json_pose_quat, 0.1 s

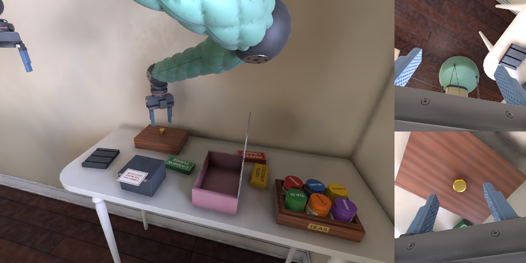R 793 -373 115, 0 0 -100, 49 -87 0, 68. L 751 157 350, 0 0 -100, 0 -100 0, 110. Base. Camera -23 -516 505, 88 -2 -47, -1 -100 1
{"right": {"position": [0.793, -0.373, 0.115], "rotation": [0.001, -0.968, -0.251, -0.001], "gripper": 0.068}, "left": {"position": [0.751, 0.157, 0.350], "rotation": [0.001, -1.000, 0.000, 0.001], "gripper": 0.110}, "base": [0.000, 0.000, 0.000]}

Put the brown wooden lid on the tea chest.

{"right": {"position": [0.793, -0.372, 0.112], "rotation": [0.001, -0.968, -0.251, -0.002]}, "left": {"position": [0.750, 0.157, 0.351]}}
